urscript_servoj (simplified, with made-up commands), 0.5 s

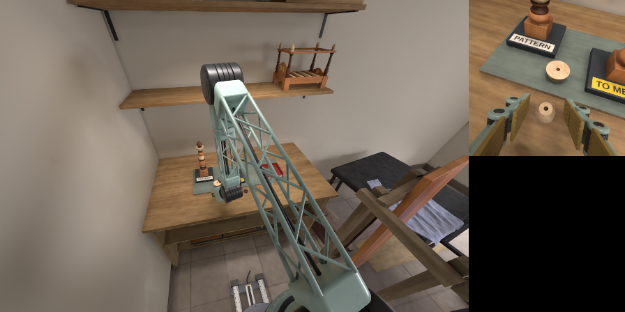R joints -11 62 132 0 -54 0, 755 135 61, 63 12 -77, 18 -98 0, 62. Torso joints 334. Base. Camera 64 191 934, 76 -17 -63, -22 -98 0
servoj([-0.1844, 1.0814, 2.3119, -0.0001, -0.9491, 0.0009])
rq_move(165)
set_torso([0.334])
set_base([0.000, 0.000, 0.0000])

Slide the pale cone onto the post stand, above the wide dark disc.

servoj([-0.1845, 1.1162, 2.2761, 0.0000, -0.9479, 0.0009])
rq_move(174)
